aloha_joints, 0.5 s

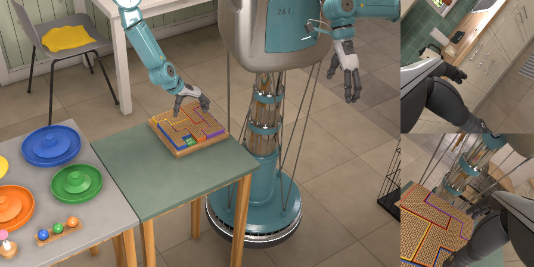R joints 53 91 -122 114 -50 23 58, 99 -360 119, -1 -1 -100, -3 100 -1, 91, tips 15 -7 124, 21 100 125, 4 100 125. L joints 85 9 -79 98 47 -97 82, 472 -28 413, 0 0 -100, -100 0 0, 96, tips 15 12 123, 21 -106 124, 4 -106 125. Torso joints 510. Base. Camera 1440 -773 1237, -71 24 -66, 31 95 1
[1.476, 0.159, -1.385, 1.710, 0.828, -1.692, 1.432, 1.00, 0.015, 0.012, 0.123, 0.021, -0.106, 0.124, 0.004, -0.106, 0.125, 0.923, 1.594, -2.138, 1.988, -0.878, 0.405, 1.012, 0.95, 0.015, -0.007, 0.124, 0.021, 0.100, 0.125, 0.004, 0.100, 0.125, 0.510, 0.000, 0.000, 0.000]

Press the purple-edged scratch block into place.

[1.476, 0.158, -1.385, 1.707, 0.828, -1.692, 1.431, 1.00, 0.015, 0.012, 0.123, 0.021, -0.106, 0.124, 0.004, -0.106, 0.125, 0.972, 1.959, -2.099, 2.038, -0.528, 0.474, 0.930, 0.95, 0.015, -0.007, 0.124, 0.021, 0.099, 0.126, 0.004, 0.099, 0.125, 0.509, 0.000, 0.000, 0.000]
